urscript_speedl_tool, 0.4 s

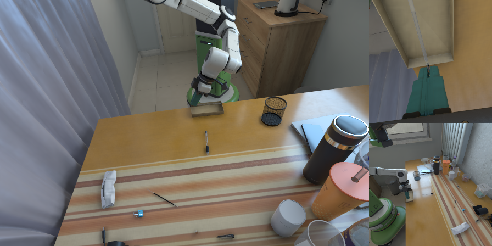R -13 561 699, -44 90 -2, 5 1 -100, 2. Camera 620, -7 70 71, 99 10 0

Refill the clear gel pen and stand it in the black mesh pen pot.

speedl(in_tool([0.023, 0.001, 0.050, 0.00, 0.02, 0.00]), a=5)
rq_move(218)
